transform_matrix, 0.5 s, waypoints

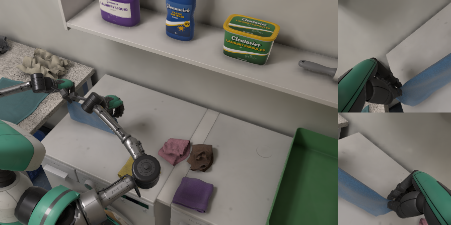R 583 -61 993, 10 1 -100, 100 1 10, 0, tips 15 37 125, 22 51 126, 2 49 125, -12 47 121, -27 49 109. L 581 149 992, 9 -1 -100, -100 3 -9, 0, tips 16 -37 125, 22 -51 126, 4 -51 126, -13 -47 122, -27 -49 109. Base. Camera -224 -719 2066, 62 30 -72, 44 -90 0
right matrix: -0.012 0.995 0.098 0.583 1.000 0.011 0.005 -0.061 0.004 0.098 -0.995 0.993; gripper: 0.000; thumb: 0.015 0.037 0.125; index: 0.022 0.051 0.126; middle: 0.002 0.049 0.125; ring: -0.012 0.047 0.121; little: -0.027 0.049 0.109
left matrix: -0.030 -0.995 0.095 0.581 -0.999 0.029 -0.012 0.149 0.009 -0.095 -0.995 0.992; gripper: 0.000; thumb: 0.016 -0.037 0.125; index: 0.022 -0.051 0.126; middle: 0.004 -0.051 0.126; ring: -0.013 -0.047 0.122; little: -0.027 -0.049 0.109
base: 0.000 0.000 0.000

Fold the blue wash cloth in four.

right matrix: -0.012 0.987 0.163 0.550 1.000 0.011 0.006 -0.061 0.005 0.163 -0.987 0.976; thumb: 0.020 0.078 0.102; index: 0.018 0.027 0.114; middle: 0.005 0.040 0.119
left matrix: -0.029 -0.988 0.151 0.547 -1.000 0.028 -0.009 0.149 0.005 -0.152 -0.988 0.976; thumb: 0.021 -0.079 0.102; index: 0.018 -0.026 0.114; middle: 0.005 -0.039 0.119; ring: -0.013 -0.048 0.122
